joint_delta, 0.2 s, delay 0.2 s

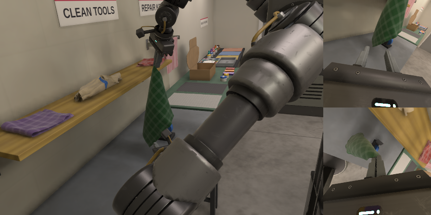R joints 131 -1 -120 109 -71 12 -38, 524 -98 434, 38 -26 -88, 68 -57 46, 2. L joints 46 46 -115 118 44 -13 -140, 438 94 192, 64 -75 -18, -76 -65 0, 42. Torso joints 939. Base. Camera 128 759 637, 38 -84 -38, -92 -38 -8

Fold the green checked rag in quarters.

R500500500500500500501498 B500500500
